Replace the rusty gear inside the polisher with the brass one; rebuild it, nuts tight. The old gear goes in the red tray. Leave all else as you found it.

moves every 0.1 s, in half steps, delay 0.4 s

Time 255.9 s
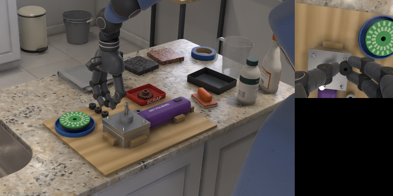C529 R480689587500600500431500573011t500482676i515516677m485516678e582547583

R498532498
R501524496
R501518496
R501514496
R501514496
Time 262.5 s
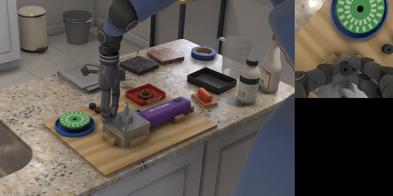C529 R479700587499600500511501599011t500482676i515516677m485516678e580561600

hold
Rt500506498i500496499m500494498
R501496496500498500500t500502499i500498499m500498499
R501494496500496500500t500499500i500501500m500501500
R501494496t500498500i500502500m500502500
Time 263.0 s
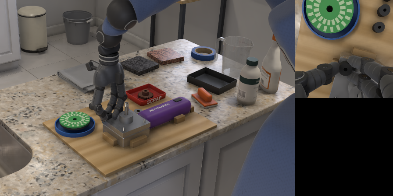C529 R479700587499600500562500579011t500482676i515516677m485516678e580565605

R501490496t500497500i500503500m500503500
R501484496t500496500i500504500m500504500
R501478496t500498500
R500476498m500502500
R500478498m500503500
R500486498t500499500
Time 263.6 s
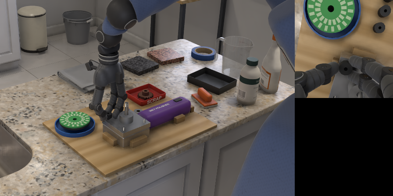C529 R479699587499600500560500580015t500480676i515518678m485518679e580565604

hold
Ri500501500m500500499
hold
R499498496500494498500t500503500i500496500m500495499
R497498495499460494500t500504500m500495500e479490475
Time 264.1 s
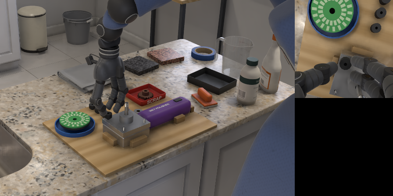C529 R479695587499600500560500580022t500478676i515522678m485522679e582563603

R497498495497424490500
R497496495495406489500t500504500i500496500m500496500
R497496495493402489500t500501500i500499500m500499500e462476438
R498498498491400489500t500505499i500496499m500497499
R496498499489404490500t500501500i500499500m500499500
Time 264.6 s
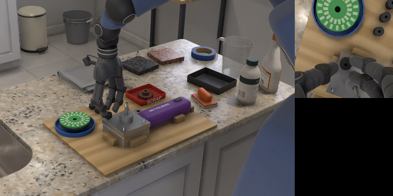C529 R479695587503600499544500590017t500479676i515519678m485519678e580562601

R498498500491424495500t500504499i500497499m500497499
R500498500494446499500t500500501i500500501m500500501
R502498498496458501500t500504499i500497499m500497499
R503498496494460501500t500500501i500500501m500500501e489484462
R499496496494464501500t500499500e480472427
